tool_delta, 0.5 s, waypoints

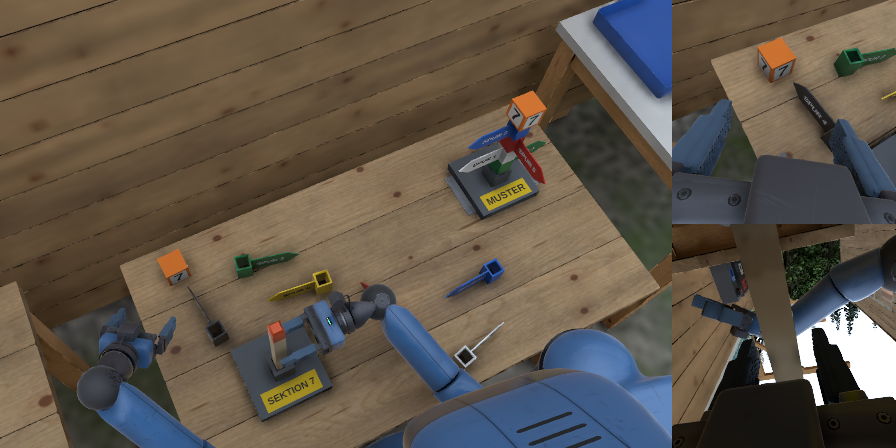R -59 1329 386, -89 0 -45, 45 0 -89, 51. L -332 1327 437, 13 64 75, 99 0 -16, 94. Base. Camera 1504, 4 89 45, 100 -4 0

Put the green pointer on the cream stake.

R501498449500501491500 L500500500
